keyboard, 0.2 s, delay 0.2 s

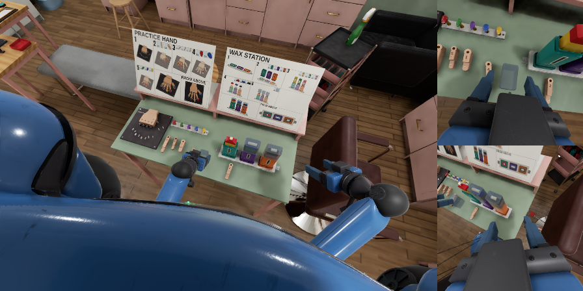R 342 607 226, -20 74 64, 96 0 29, 59. L -83 802 354, 20 77 61, 95 0 -32, 68. Base. Camera 902, 0 89 45, 100 0 0

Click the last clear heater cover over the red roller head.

R> d4 r1 s4 e3
